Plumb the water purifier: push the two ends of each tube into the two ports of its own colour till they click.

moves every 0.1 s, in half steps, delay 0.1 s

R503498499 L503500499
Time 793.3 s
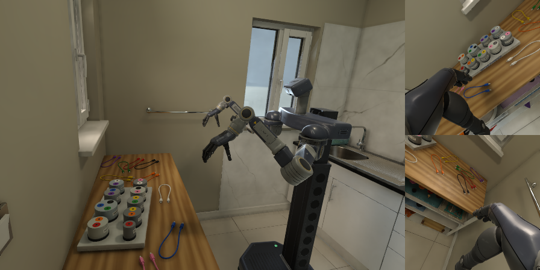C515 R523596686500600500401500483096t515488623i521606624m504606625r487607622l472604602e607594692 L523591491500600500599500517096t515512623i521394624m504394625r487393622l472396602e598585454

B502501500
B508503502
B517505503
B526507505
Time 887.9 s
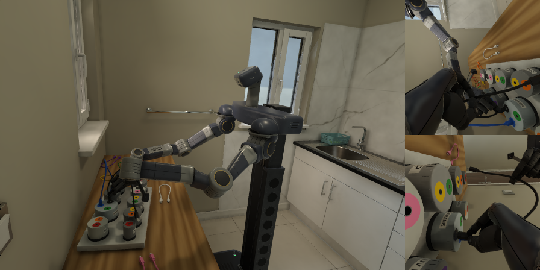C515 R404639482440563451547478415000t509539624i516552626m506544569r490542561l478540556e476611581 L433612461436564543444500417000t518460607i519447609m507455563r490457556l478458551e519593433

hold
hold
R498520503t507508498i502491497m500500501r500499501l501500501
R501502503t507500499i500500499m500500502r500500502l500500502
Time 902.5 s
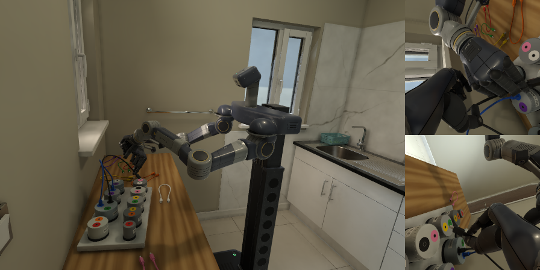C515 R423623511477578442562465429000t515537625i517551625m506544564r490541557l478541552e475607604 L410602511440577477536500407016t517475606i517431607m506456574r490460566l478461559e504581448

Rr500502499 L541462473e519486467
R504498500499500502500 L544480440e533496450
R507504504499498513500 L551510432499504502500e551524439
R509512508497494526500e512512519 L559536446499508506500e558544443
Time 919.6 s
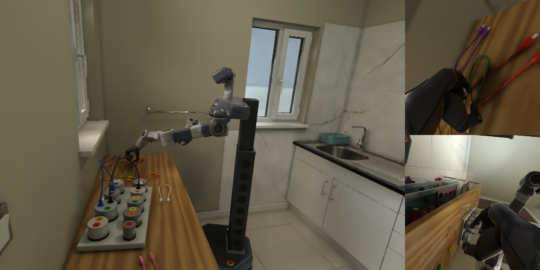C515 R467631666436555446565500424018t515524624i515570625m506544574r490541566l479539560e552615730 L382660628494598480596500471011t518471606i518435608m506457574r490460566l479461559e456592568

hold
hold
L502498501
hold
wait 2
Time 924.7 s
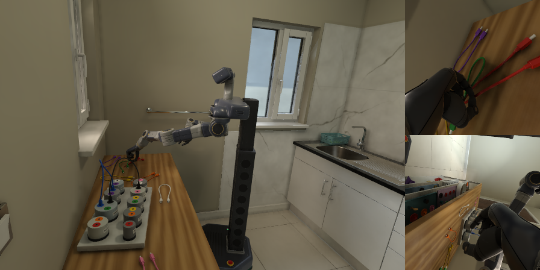C515 R467631666436555446565500424018t515524624i515570625m506544574r490541566l479539560e552615730 L382661631494598480596500472000t517457607i518444609m506456564r490459557l479460552e456593572

Lr499498499
Ll500499500
L504494498
L507488500
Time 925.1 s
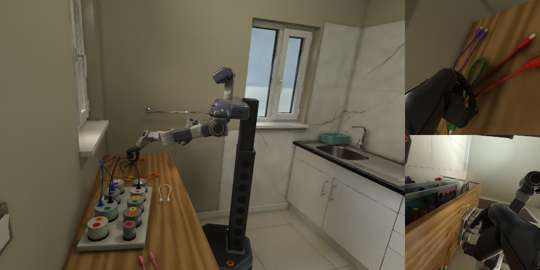C515 R467631666436555446565500424018t515524624i515570625m506544574r490541566l479539560e552615730 L382661631494598480596500472000t517457607i518444609m506455563r490458556l478458551e456593572

L515480502
L523470504500502500500
L529460505500506500500e494478478
L535450507499512502500
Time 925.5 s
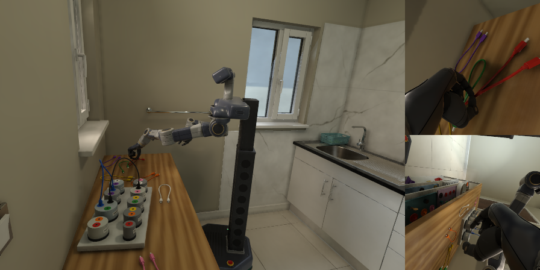C515 R467631666436555446565500424018t515524624i515570625m506544574r490541566l479539560e552615730 L386656632494598480596500471000t517457607i518444609m506455563r490457556l478458551e456591569

L539442509497520501500
L545436510497526501500
L545432510496532502500e497468461
L541430510496540502500e498466464
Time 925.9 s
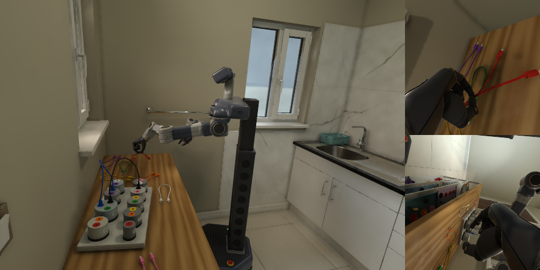C515 R467631666436555446565500424018t515524624i515570625m506544574r490541566l479539560e552615730 L394643635489597480590501456000t517457607i518444609m506455563r490457556l478458551e455586562

L535430507494548503500e501464459
L529432505495554504500
L521434503495556504500
L514434499497558505500
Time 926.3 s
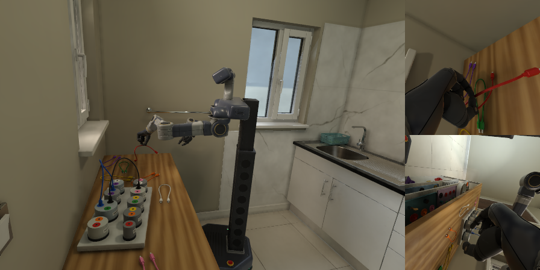C515 R467631666436555446565500424018t515524624i515570625m506544574r490541566l479539560e552615730 L400629637479596482568501426000t517457607i518444609m506455563r490457556l478458551e455578553

L511436497496560507500
L506436497496560507500e505486480
L505434496498558508500e504488486
L503434495499558509500e501494494
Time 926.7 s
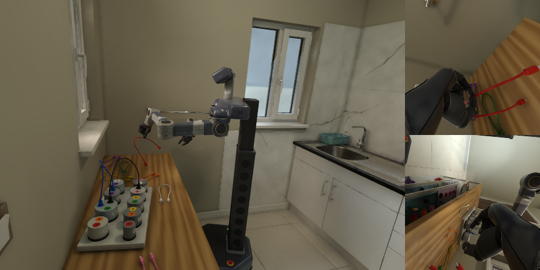C515 R467631666436555446565500424018t515524624i515570625m506544574r490541566l479539560e552615730 L402614637468594491529501404000t517457607i518444609m506455563r490457556l478458551e456575546

L503436495499560506500e500496500
L503434495500560507500
L502434497500558507500
L502436497500556507500
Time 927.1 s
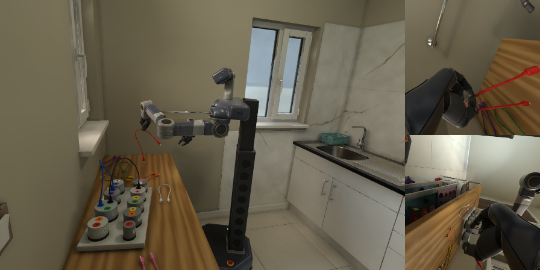C515 R467631666436555446565500424018t515524624i515570625m506544574r490541566l479539560e552616730 L402600637462592507486502401000t517457607i518444609m506455563r490457556l478458551e456573546

L503444495500552507500
L503450495500546507500
L503460495501538505500e493472533
L502468497501530505500
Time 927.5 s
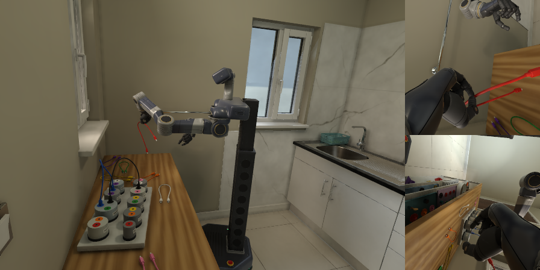C515 R467631666436555446565500424018t515524624i515570625m506544574r490541566l479539560e552615730 L402588637463590523448501414000t517457607i518444609m506455563r490457556l478458551e454569554

L500474496501522503500
L502484497501514503500
L502490497499508502500
hold
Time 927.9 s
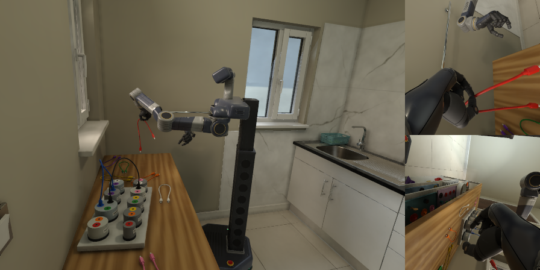C515 R467631666436555446565500424018t515524624i515570625m506544574r490541566l479539560e552615730 L402584637464589528439500421000t517457607i518444609m506455563r490457556l478458551e454566557

L503498499500500500500
hold
L502498497
hold
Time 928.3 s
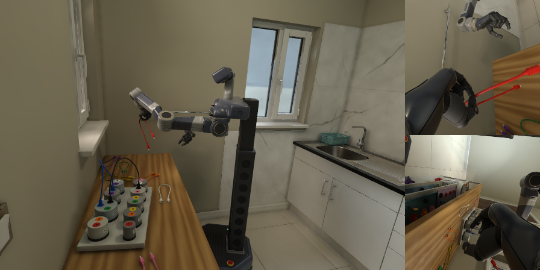C515 R467631666436555446565500424018t515524624i515570625m506544574r490541566l479539560e552615730 L402584637464589528438500422000t517457607i518444609m506455563r490457556l478458551e454566558

hold
L502498497
hold
hold
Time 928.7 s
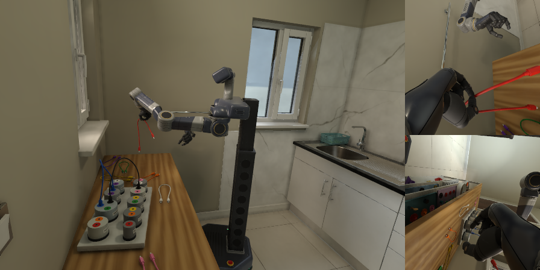C515 R467631666436555446565500424018t515524624i515570625m506544574r490541566l479539560e552615730 L401584636464589528438500421000t517457607i518444609m506455563r490457556l478458551e454565558

hold
hold
hold
L509498496
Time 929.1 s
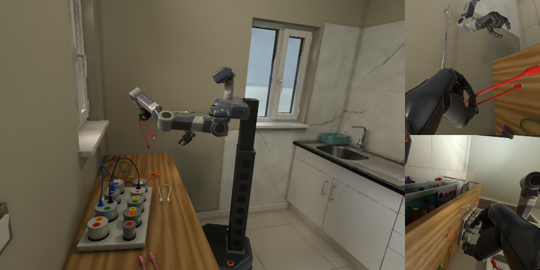C515 R467631666436555446565500424018t515524624i515570625m506544574r490541566l479539560e552615730 L401584636464589528438500421000t517457607i518444609m506455563r490457556l478458551e454565558

L519498495
L529498494
L539498492
L549498491
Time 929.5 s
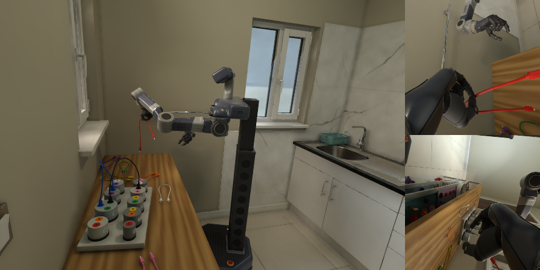C515 R467631666436555446565500424018t515524624i515570625m506544574r490541566l479539560e552615730 L406583636464589528438500421000t517457607i518444609m506455563r490457556l478458551e454567555

L555498492e508508463
L558500492
L558500492
L551498492
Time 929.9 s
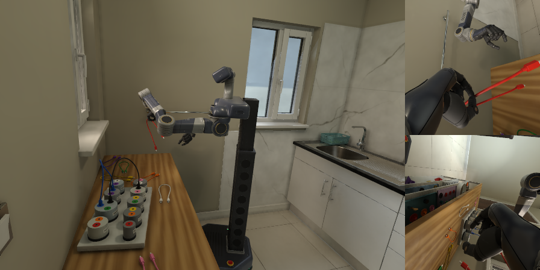C515 R467631666436555446565500424018t515524624i515570625m506544574r490541566l479539560e552614730 L417584634464589528438500421000t517457607i518444609m506455563r490457556l478458551e456569546

L543498493
L533498496
L521498496
L511498497e501496494
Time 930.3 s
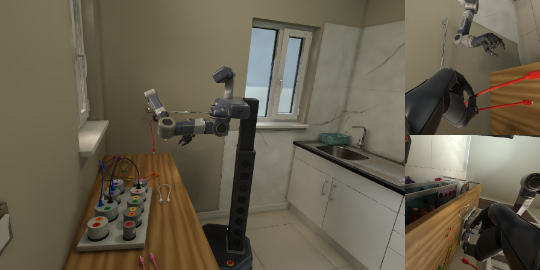C515 R467631666436555446565500424018t515524624i515570625m506544574r490541566l479539560e552614730 L425583633464589528438500421000t517457607i518444609m506455563r490457556l478458551e457572541

hold
hold
hold
hold
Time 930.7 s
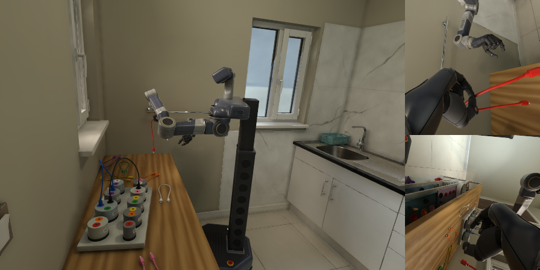C515 R467631666436555446565500424018t515524624i515570625m506544574r490541566l479539560e552615730 L426583633464589528438500421000t517457607i518444609m506455563r490457556l478458551e458571541

hold
L503500499
hold
hold
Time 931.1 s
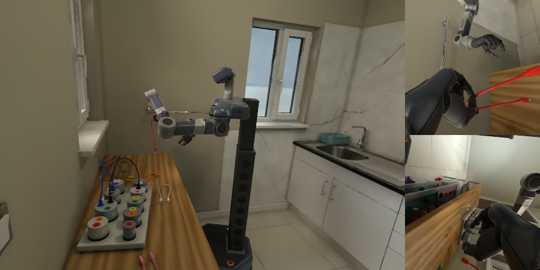C515 R467631666436555446565500424018t515524624i515570625m506544574r490541566l479539560e552615730 L426583633464589528438500421000t517457607i518444609m506455563r490457556l478458551e458571541

hold
B500502500
B498509503
B495520507
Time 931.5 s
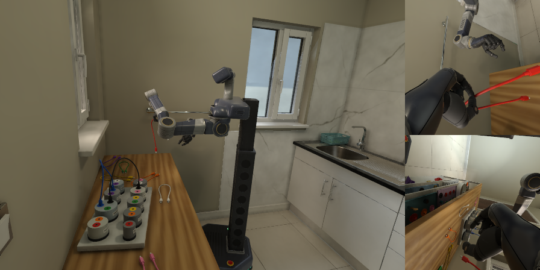C515 R467631665436554445565500424018t515524624i515570625m506544574r490541566l479539560e552615730 L426583633464589528438500421000t517457607i518444609m506455563r490457556l478458551e458571541

B491532511
B489543514
B487551517
B485557519
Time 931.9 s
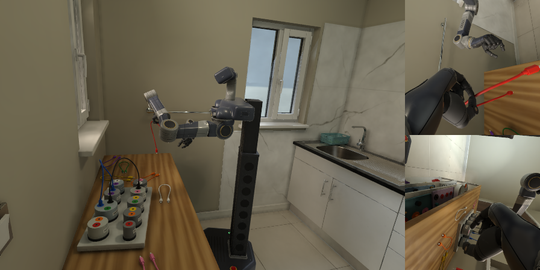C515 R469631643439555443568500427018t515524624i515570625m506544574r490541566l479539560e551615711 L429583609463589526442500419000t517457607i518444609m506455563r490457556l478458551e465571517

B483561521
B483562521
B484560521
B485557519
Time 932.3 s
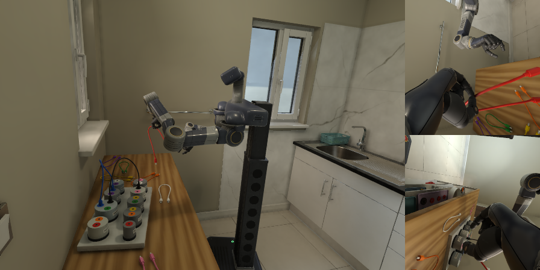C515 R472631614442555440572500431018t515524624i515570625m506544574r490541566l479539560e551615690 L435583578462589524446500416000t517457607i518444609m506455563r490457556l478458551e474571493

B486551518
B488543515
B491534512
B495523507
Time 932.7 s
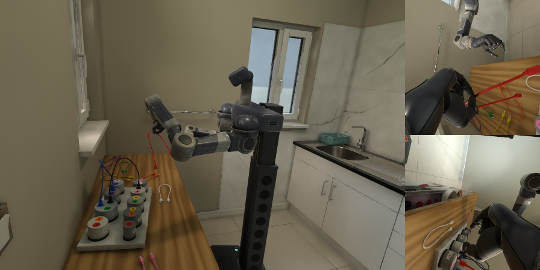C515 R477631588445555437575500434018t515524624i515570625m506544574r490541566l479539560e552615667 L441583550460589523451500413000t517457607i518444609m506455563r490457556l478458551e486571466

B498511504
B499507502
L499500509 B499513505
B498526509
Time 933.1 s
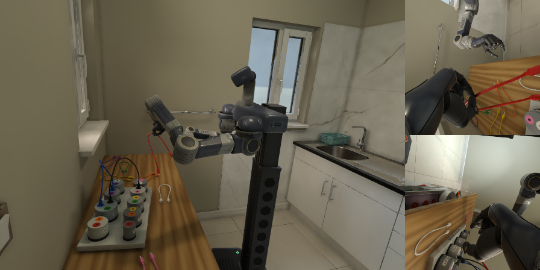C515 R478631583446555436576500435018t515524624i515570625m506544574r490541566l479539560e552615660 L442584544460589522452500412000t517457607i518444609m506455563r490457556l478458551e489571459

B496539514
B495549517
B494557520
B494561522
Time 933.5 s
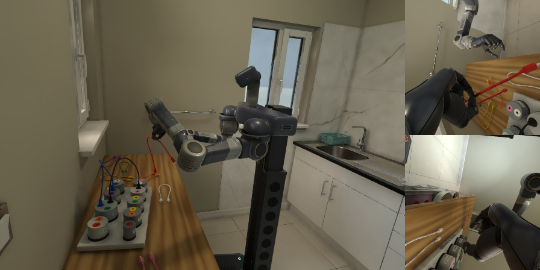C515 R480631560449555434579500439018t515524624i515570625m506544574r490541566l479539560e551615644 L447583520459589520456500410000t517457607i518444609m506455563r490457556l478458551e496571440

B493563523
B494562523
B494559521
B495554519
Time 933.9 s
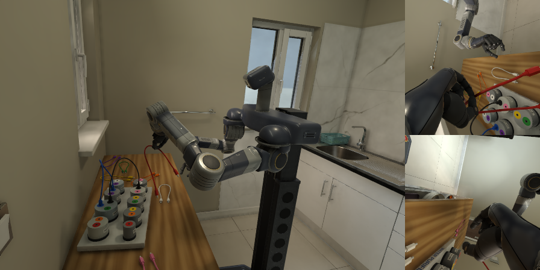C515 R486631528454555430583500445018t515524624i515570625m506544574r490541566l479539560e550615616 L455583486458589517462500408000t517457607i518444609m506455563r490457556l478458551e509571409

B495546517
B496536513
B498524509
B499511504
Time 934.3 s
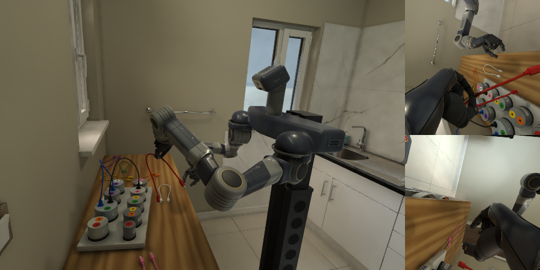C515 R491631505457555428586500448018t515524624i515570625m506544574r490541566l479539560e551615595 L462583461457589516466500406000t517457607i518444609m506455563r490457556l478458551e520571386

hold
hold
hold
hold
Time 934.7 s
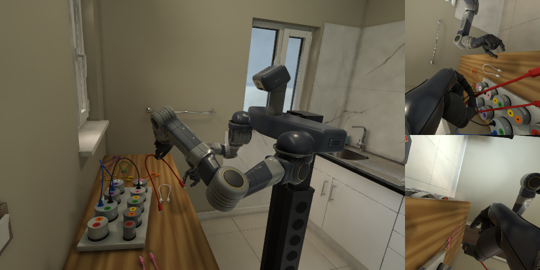C515 R491631505457554428586500449018t515524624i515570625m506544574r490541566l479539560e551615592 L462584461457589515466500406000t517457607i518444609m506455563r490457556l478458551e522571383

hold
hold
hold
hold
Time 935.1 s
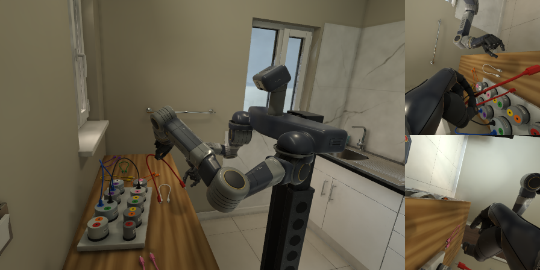C515 R491631504457555428586500449018t515524624i515570625m506544574r490541566l479539560e551615592 L462583460457589515467500406000t517457607i518444609m506455563r490457556l478458551e522571383

hold
hold
hold
hold
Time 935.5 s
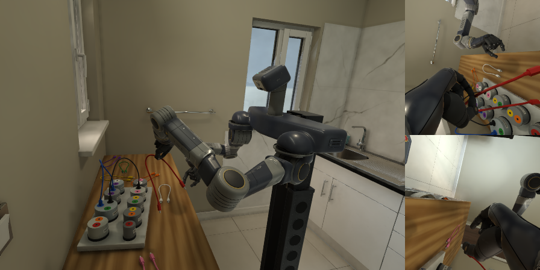C515 R491631504457555428586500449018t515524624i515570625m506544574r490541566l479539560e551615592 L462583460457589515467500406000t517457607i518444609m506455563r490457556l478458551e522571383

hold
hold
hold
hold
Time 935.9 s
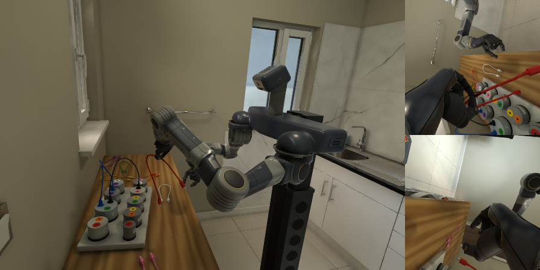C515 R491631504457555428586500449018t515524624i515570625m506544574r490541566l479539560e551615592 L462583460457589515467500406000t517457607i518444609m506455563r490457556l478458551e522571383

hold
hold
hold
hold
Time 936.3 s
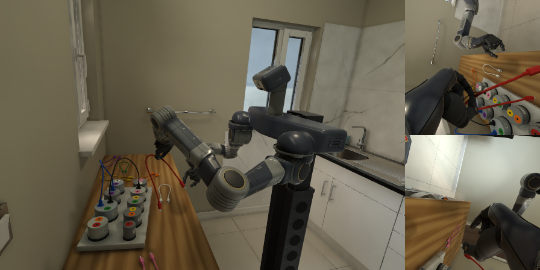C515 R491631504457555428586500449018t515524624i515570625m506544574r490541566l479539560e551615592 L462583460457589515467500406000t517457607i518444609m506455563r490457556l478458551e522571383

hold
hold
hold
hold
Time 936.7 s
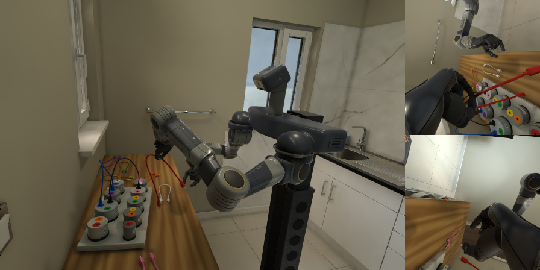C515 R491631504457555428586500449018t515524624i515570625m506544574r490541566l479539560e551615592 L462583460457589515467500406000t517457607i518444609m506455563r490457556l478458551e522571383

hold
hold
hold
hold
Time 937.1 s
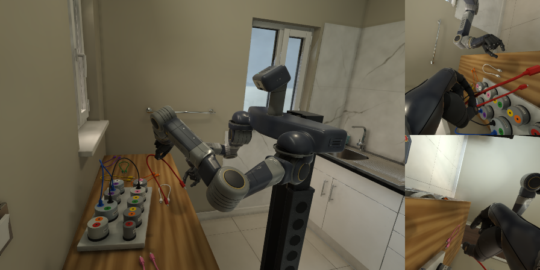C515 R491631504457555428586500449018t515524624i515570625m506544574r490541566l479539560e551615592 L462583460457589515467500406000t517457607i518444609m506455563r490457556l478458551e522571383

hold
hold
hold
hold
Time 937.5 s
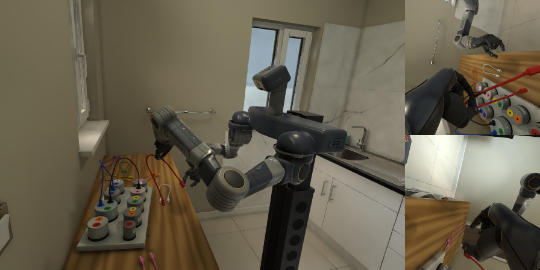C515 R491631504457555428586500449018t515524624i515570625m506544574r490541566l479539560e551615592 L462583460457589515467500406000t517457607i518444609m506455563r490457556l478458551e522571383

hold
hold
hold
hold
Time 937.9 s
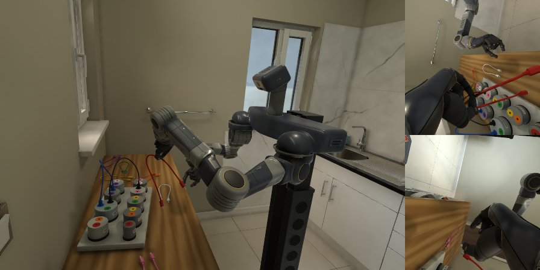C515 R491631504457555428586500449018t515524624i515570625m506544574r490541566l479539560e551615592 L462583460457589515467500406000t517457607i518444609m506455563r490457556l478458551e522571383

hold
hold
hold
hold
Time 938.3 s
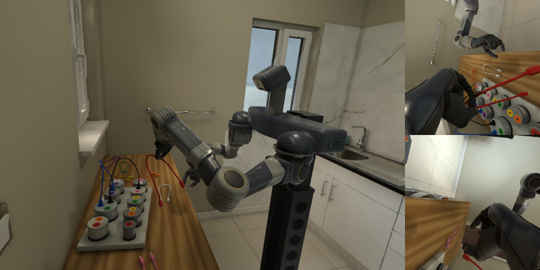C515 R491631504457555428586500449018t515524624i515570625m506544574r490541566l479539560e551615592 L462583460457589515467500406000t517457607i518444609m506455563r490457556l478458551e522571383

hold
hold
hold
hold
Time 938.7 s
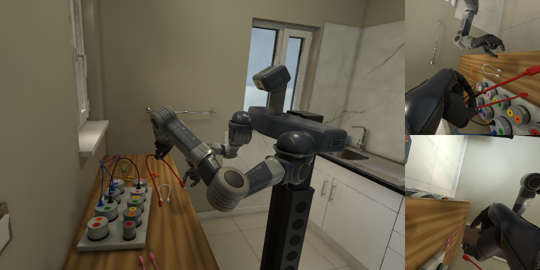C515 R491631504457555428586500449018t515524624i515570625m506544574r490541566l479539560e551615592 L462583460457589515467500406000t517457607i518444609m506455563r490457556l478458551e522571383

R489486475501508494500t500497500i500502500
R476474449503514488500t500496500i500504500
R467466433503518483500
R464462426501522482500e414482492
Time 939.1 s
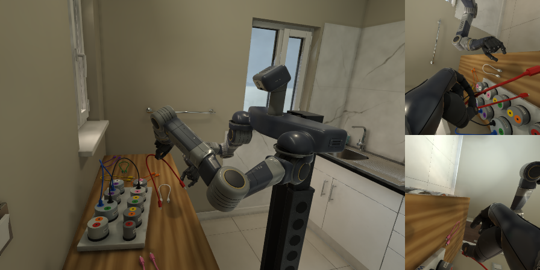C515 R487628497456558432582495443022t515521624i515573625m506544574r490541566l479539560e545614592 L462583460457589515467500406000t517457607i518444609m506455563r490457556l478458551e522571383

R462460425501522482500e409472489
R464460426501522482500e407468481
R465464432501522482500e413468478
R471470442501518487500e428470477
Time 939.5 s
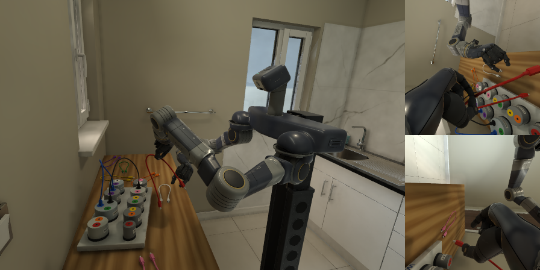C515 R477619480455567441569484429024t515520624i515574625m506544574r490541566l479539560e521607588 L462584460457589515467500406000t517457607i518444609m506455563r490457556l478458551e522571383

R485480466500510493500
R497492489
hold
hold
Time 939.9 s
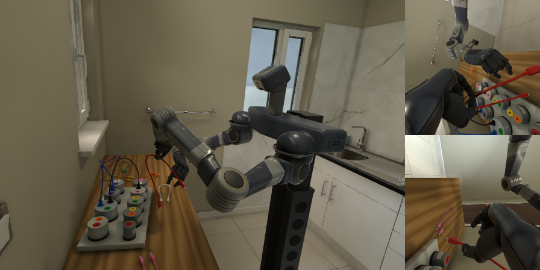C515 R475617476454568443565482426024t515520624i515574625m506544574r490541566l479539560e516605587 L462583460457589515467500406000t517457607i518444609m506455563r490457556l478458551e522571383

hold
hold
R500500500
hold
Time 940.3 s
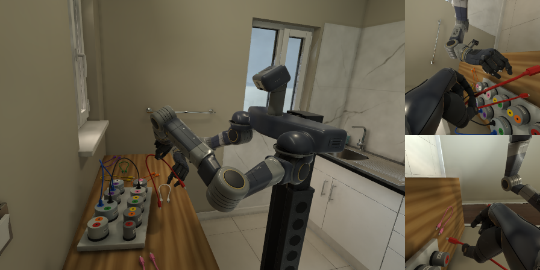C515 R475617476454568443565482426024t515520624i515574625m506544574r490541566l479539560e516605587 L462583460457589515467500406000t517457607i518444609m506455563r490457556l478458551e522571383

hold
hold
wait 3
R492512486497502501500
R480524470495502504500
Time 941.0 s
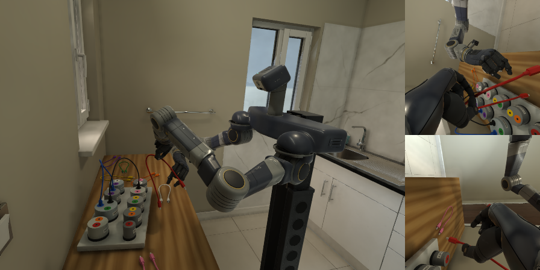C515 R475617476454568443565482426024t515520624i515574625m506544574r490541566l479539560e516605587 L462583460457589515467500406000t517457607i518444609m506455563r490457556l478458551e522571383

R474530462493502505500
R472532461493502505500
R474528464495502504500e482516471
R476520470498502503500e478508474
